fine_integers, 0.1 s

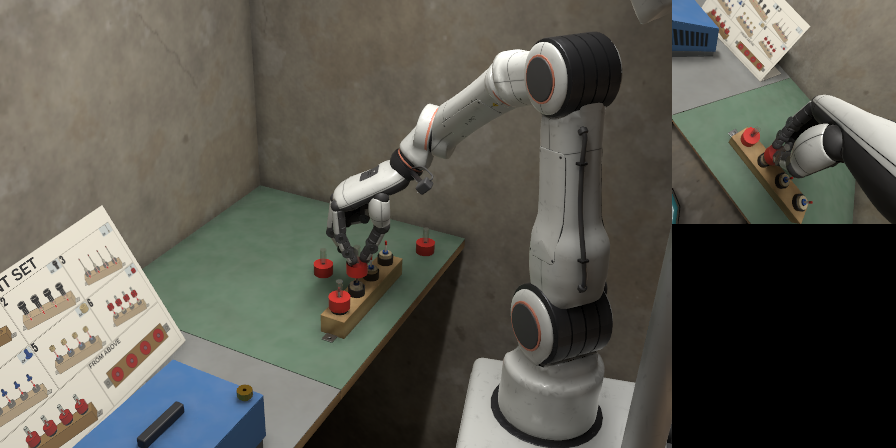R 437 -284 135, 3 0 -100, 99 13 3, 2, tips 22 53 176, 34 76 178, 9 78 178, -14 60 83, -30 58 75. Base. Camera 115 1012 959, 24 -84 -49, -96 -27 -1
43693,-28437,13500,20656,23445,326,210,2166,5316,17616,3384,7553,17796,867,7759,17792,-1401,5991,8286,-3034,5766,7512,0,0,0

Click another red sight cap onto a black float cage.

43729,-28479,12950,20653,23438,324,0,2247,5854,17456,3329,7306,17709,827,7510,17675,-1434,5992,8340,-2983,5766,7504,18,-3,0
